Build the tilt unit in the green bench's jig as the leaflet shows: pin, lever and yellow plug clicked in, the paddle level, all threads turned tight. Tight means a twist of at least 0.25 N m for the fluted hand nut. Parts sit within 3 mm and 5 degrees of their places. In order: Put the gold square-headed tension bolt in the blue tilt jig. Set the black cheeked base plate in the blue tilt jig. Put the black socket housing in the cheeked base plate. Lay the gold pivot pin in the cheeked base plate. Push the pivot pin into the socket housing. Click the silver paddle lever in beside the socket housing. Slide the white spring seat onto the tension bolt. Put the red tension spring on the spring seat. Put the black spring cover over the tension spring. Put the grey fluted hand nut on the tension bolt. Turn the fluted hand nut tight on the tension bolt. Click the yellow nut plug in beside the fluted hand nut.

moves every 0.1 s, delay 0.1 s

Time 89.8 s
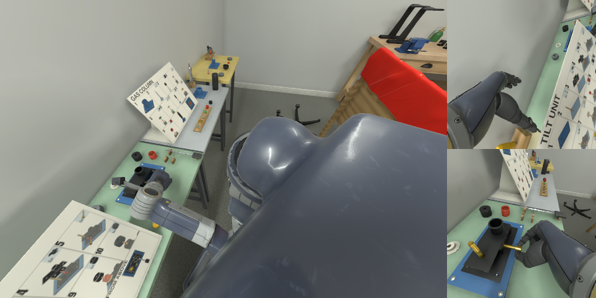C550 R424643327450585516529500596002t515534624i517558625m507545562r490543556l478542551e510628265 L377571209500600500560500420096t515512623i521394624m504394625r487393622l472396602e416573138 E443550

hold
hold
R501499500t507527489
hold
R501500500
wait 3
R501499500
hold
Rt506522492i503478491
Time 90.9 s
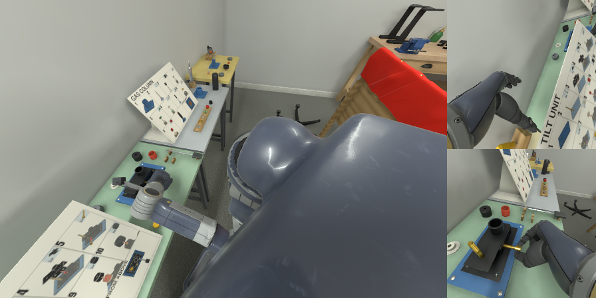C550 R425642326450585516529500596003t516534624i517558625m507545562r490543556l478542551e511628265 L377571209500600500560500420096t515512623i521394624m504394625r487393622l472396602e416573138 E443550

Rt502509498i501491497
Rt500499500i500501500
Rt500498500i501502500
Rt500497500i500503500
Rt501497500i500504500
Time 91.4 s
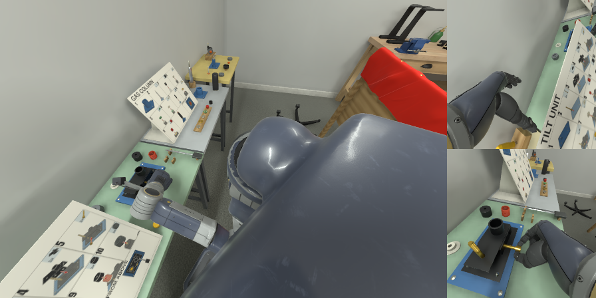C550 R425642326450585516529500596006t515531624i517560626m507545562r490543556l478542551e511628265 L377571209500600500560500420096t515512623i521394624m504394625r487393622l472396602e416573138 E443550

Rt500494500i499507500m500500502r500498503l500499501
Rt500496500m500499507r500498506l501498505
Rm500501507r500498506l500498504
Ri499501500m500500506r500500503l501498506
Rm500501504r500500502l500500503
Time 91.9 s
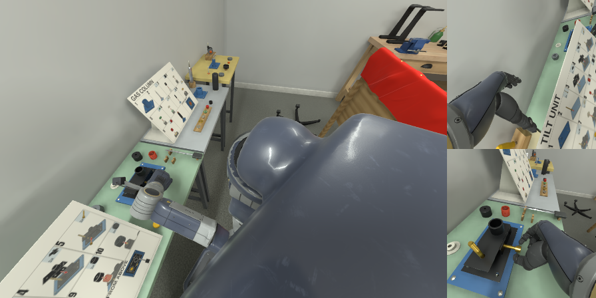C550 R425642326450585516529500596015t515526624i516567626m507545569r490540562l478540555e511628265 L377571209500600500560500420096t515512623i521394624m504394625r487393622l472396602e416573138 E443550

Rr500500502l500500503
Rm500500502l500500502
R504501500r500500502
R507501498m500499501r500500502
R509500497m500499501r500500502l501500501
